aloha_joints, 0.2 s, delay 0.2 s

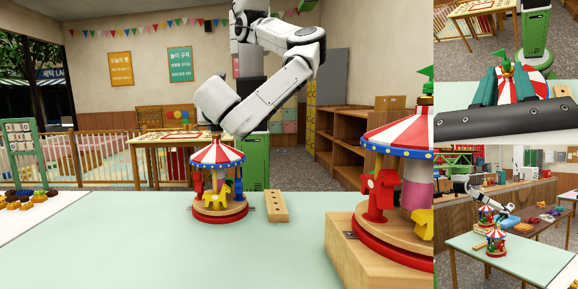R joints -30 69 114 69 -132 -108 -50, 645 -117 309, -94 -15 -32, -16 99 1, 28. Torso joints 609. Base. Camera 1336 -18 382, -97 -14 -20, -13 99 -5
[-0.526, 1.197, 1.985, 1.199, -2.305, -1.893, -0.873, 0.30, 0.609, 0.000, 0.000, 0.000]

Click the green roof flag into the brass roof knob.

[-0.539, 1.212, 1.968, 1.235, -2.316, -1.898, -0.904, 0.30, 0.609, 0.000, 0.000, 0.000]
